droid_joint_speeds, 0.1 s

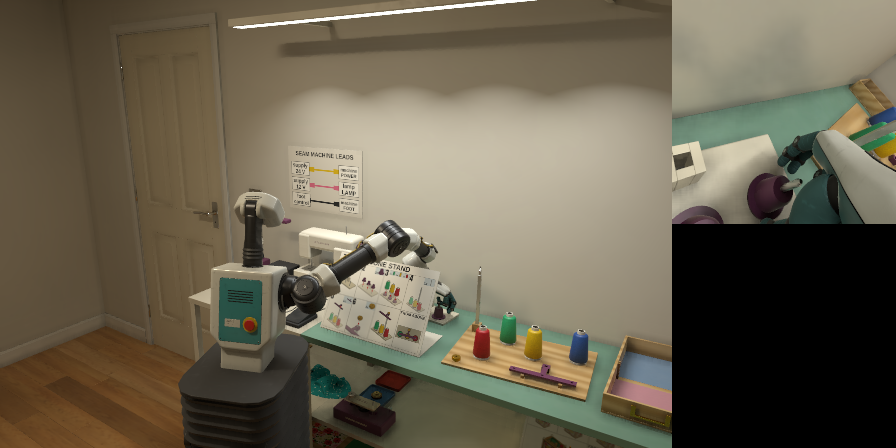R joints -36 136 68 -77 52 -90, 538 -567 48, 0 1 -100, 14 -99 -1, 58, tips 15 10 124, 24 84 125, 6 83 125, -10 40 63, -22 40 57. Torso joints 191. Base. Camera -1420 -651 912, 94 24 -26, 24 -97 -2

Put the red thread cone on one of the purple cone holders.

[0.07, 0.00, 0.00, 0.01, 0.05, -0.04, 0.39, 0.000, 0.000, 0.000, 0.000, 0.000, 0.000, 0.000, 0.000, 0.000, 0.000, -0.001, 0.013, 0.000, 0.000, 0.000, 0.000, 0.000, 0.000, 0.00]
